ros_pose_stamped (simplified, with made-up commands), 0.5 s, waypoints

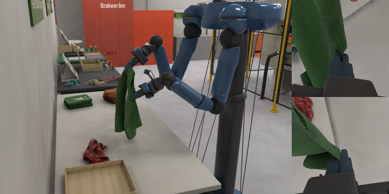R 555 -66 475, 78 0 -63, 63 0 78, 6. L 552 58 337, 66 -54 -52, 75 56 37, 3. Base. Camera 908 1433 800, -28 -91 -31, -96 30 0
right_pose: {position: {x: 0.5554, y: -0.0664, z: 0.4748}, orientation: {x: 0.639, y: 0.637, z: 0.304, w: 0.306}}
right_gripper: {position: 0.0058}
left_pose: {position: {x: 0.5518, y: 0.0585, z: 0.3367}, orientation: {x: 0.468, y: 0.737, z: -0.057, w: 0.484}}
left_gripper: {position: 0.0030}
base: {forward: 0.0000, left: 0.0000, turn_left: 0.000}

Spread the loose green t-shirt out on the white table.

right_pose: {position: {x: 0.5560, y: -0.0606, z: 0.4857}, orientation: {x: 0.638, y: 0.635, z: 0.308, w: 0.310}}
right_gripper: {position: 0.0000}
left_pose: {position: {x: 0.5511, y: 0.0244, z: 0.3195}, orientation: {x: 0.389, y: 0.735, z: -0.160, w: 0.532}}
left_gripper: {position: 0.0009}
